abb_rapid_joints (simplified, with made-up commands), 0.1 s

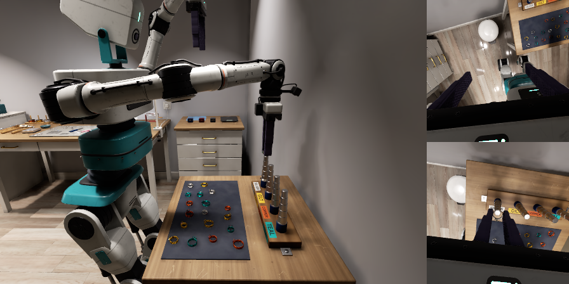R joints 99 2 -95 41 99 -94 33, 602 -59 158, 0 0 -100, 9 -100 0, 23. L joints 168 20 -130 70 155 -115 38, 340 180 514, 0 0 -100, 0 -100 0, 128. Torso joints 361. Base. Camera 511 -769 420, -12 94 -31, 99 12 -2
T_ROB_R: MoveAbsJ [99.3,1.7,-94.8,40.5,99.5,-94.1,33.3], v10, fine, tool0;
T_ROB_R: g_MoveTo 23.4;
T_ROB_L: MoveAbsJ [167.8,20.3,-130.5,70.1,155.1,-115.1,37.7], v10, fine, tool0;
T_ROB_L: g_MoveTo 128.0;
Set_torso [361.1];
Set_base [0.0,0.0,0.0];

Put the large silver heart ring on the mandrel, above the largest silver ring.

T_ROB_R: MoveAbsJ [98.9,1.9,-94.8,40.9,99.3,-93.7,33.3], v20, fine, tool0;
T_ROB_R: g_MoveTo 0.4;
T_ROB_L: MoveAbsJ [167.7,20.3,-130.5,70.0,155.1,-115.1,37.7], v10, fine, tool0;
Set_base [-0.1,0.1,0.0];
